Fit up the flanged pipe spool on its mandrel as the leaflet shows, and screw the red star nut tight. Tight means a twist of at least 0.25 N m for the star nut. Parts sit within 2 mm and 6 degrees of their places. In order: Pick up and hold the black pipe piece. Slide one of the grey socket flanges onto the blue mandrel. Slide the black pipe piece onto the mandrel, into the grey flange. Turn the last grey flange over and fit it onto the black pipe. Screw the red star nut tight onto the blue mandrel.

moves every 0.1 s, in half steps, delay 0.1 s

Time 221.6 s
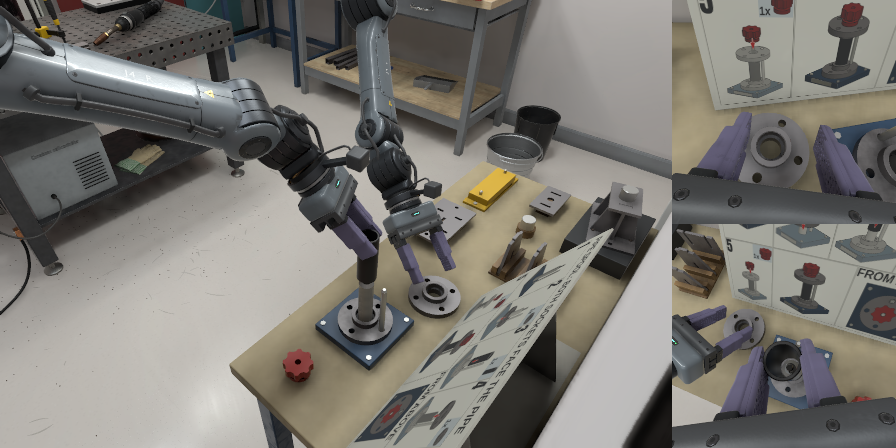C540 R517616381561578484475500403033e423526341 L549651397536561430411500454062e520560504

hold
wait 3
R500500500
hold
hold
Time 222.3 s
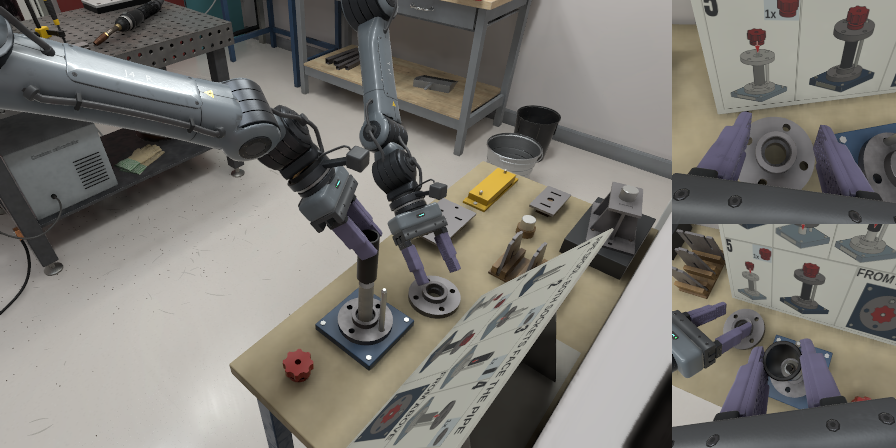C540 R517616381561578484475500403033e423526341 L550652397536561430411499454062e520560503

hold
R500500502
R500502504
R500506504498500498500
R500508502
R498510500
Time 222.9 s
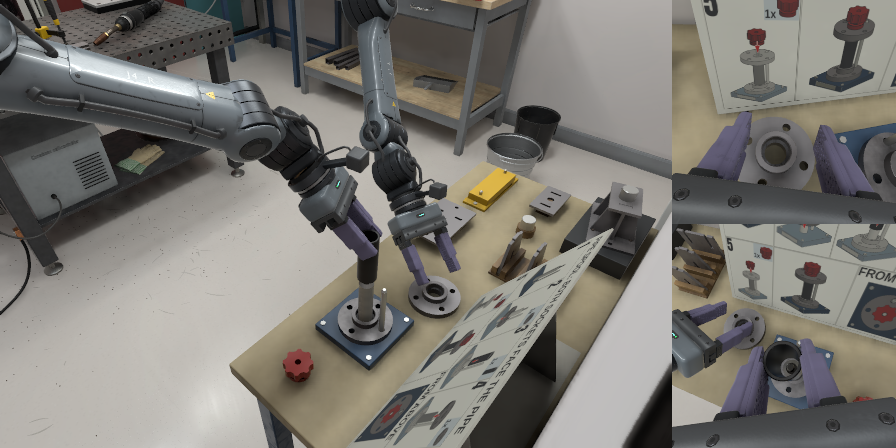C540 R517617381561577484475500403033e424527342 L550652397536561430411499454062e520560503

R498508498 L500500500
R500508500
R500510500
R500510500
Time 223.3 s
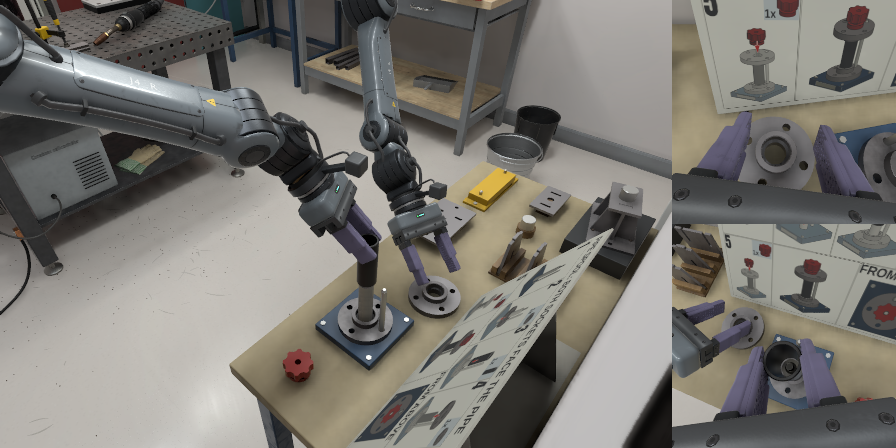C540 R517619381561577483475499403033e424528343 L550652397536561430411499454062e520560503

R500508500
R500506500
L500500500
hold
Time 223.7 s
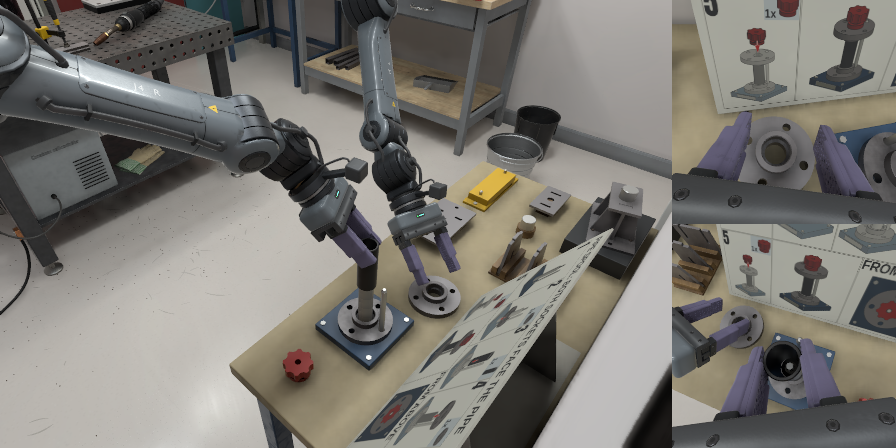C540 R517621381561577483475499403033e424529343 L550652397536561430411499454062e520560503

hold
R500508500 L500508500
R500520500 L500518500500500498500
R500536500 L500528502
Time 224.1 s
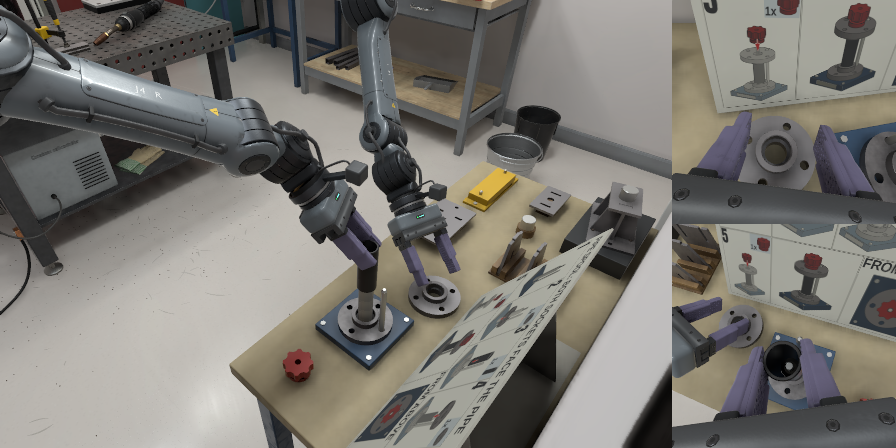C540 R517623381561577483475499403033e425529343 L550653397536561429411499454062e520560503

R500546500 L500532502
R500552500 L500532502502500500500
R500552500 L500528500
R500546500 L502520498
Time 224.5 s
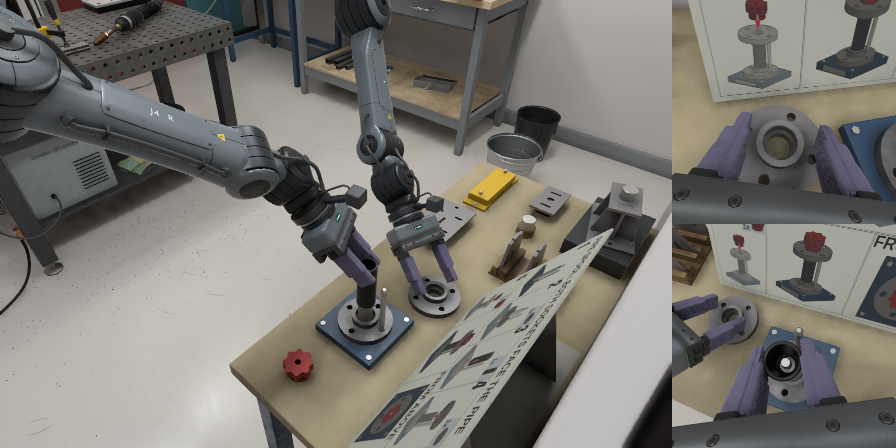C540 R517633381561577483475499403033e426533347 L550660397536561430411500454062e516562498

R500540502 L502512498
R500530502 L502506500
R500520502
R500512502
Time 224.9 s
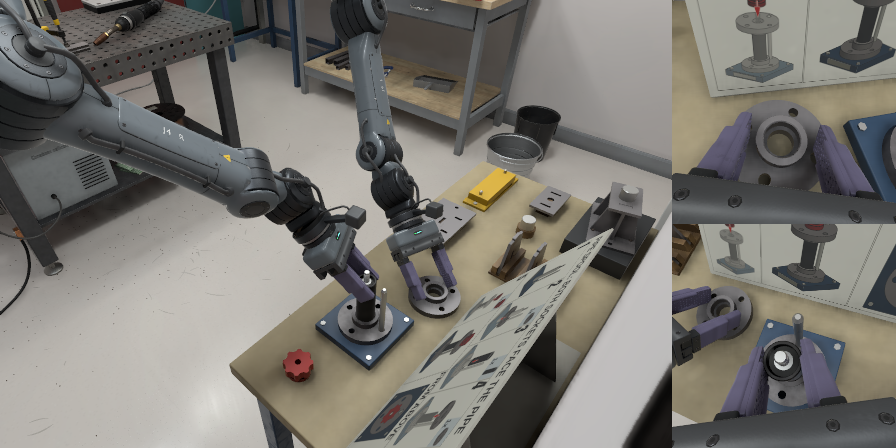C540 R517642381561577483474499403033e428538352 L550662397536561430411500454062e514563495

R500508502
R500504502
hold
R500500502500498500513 L500500500500500500460
L500500502500502500460
